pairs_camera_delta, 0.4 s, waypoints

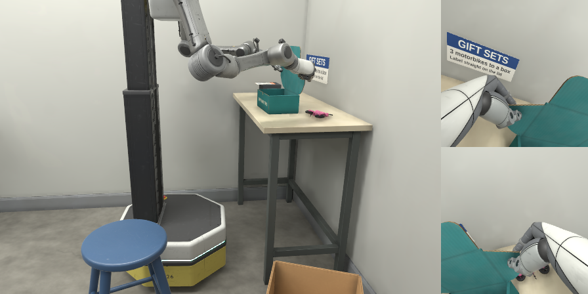R 369 -313 1543, 12 30 95, 99 5 -14, 0, tips 18 44 133, 19 58 135, 7 47 75, -11 44 67. L 325 -408 1831, 36 77 -53, -90 13 -41, 0, tips 18 -44 134, 18 -58 135, 7 -47 76, -11 -44 68. Base. Camera 1129, 0 -95 -30

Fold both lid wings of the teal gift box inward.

R: position x=-22 y=-1 z=+1 rotation rx=-0.2 ry=+14.4 rz=+4.4 grip=+1 thumb thumb_x=+1 thumb_y=+14 thumb_z=-5 index index_x=+2 index_y=-15 index_z=-7 middle middle_x=+0 middle_y=+0 middle_z=-5 ring ring_x=+0 ring_y=+1 ring_z=-4 | L: position x=-21 y=+2 z=-7 rotation rx=+0.0 ry=-14.8 rz=-5.1 grip=+1 thumb thumb_x=+2 thumb_y=-15 thumb_z=-6 index index_x=+2 index_y=+15 index_z=-6 middle middle_x=+0 middle_y=+0 middle_z=-5 ring ring_x=+0 ring_y=-1 ring_z=-5 | base forward=+0 left=+0 turn_left=+0.0
